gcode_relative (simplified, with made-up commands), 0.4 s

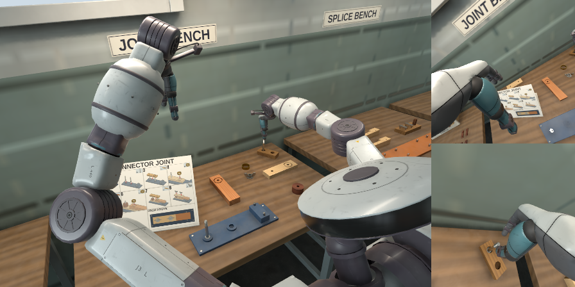R 1062 -451 993, -1 1 -100, 88 -47 -1, 19, tips 22 31 153, 22 85 155, 9 54 92. L 720 182 1407, 0 0 -100, -100 0 0, 119, tips 21 14 152, 30 -130 154, 6 -130 154. Base. Camera -76 387 1702, 80 -37 -48, -45 -89 -7

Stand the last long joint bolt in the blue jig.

T1 G91 G1 X-0.2 Y0.4 Z-1.5 A0.4 B-0.3 C0.0 S19.0
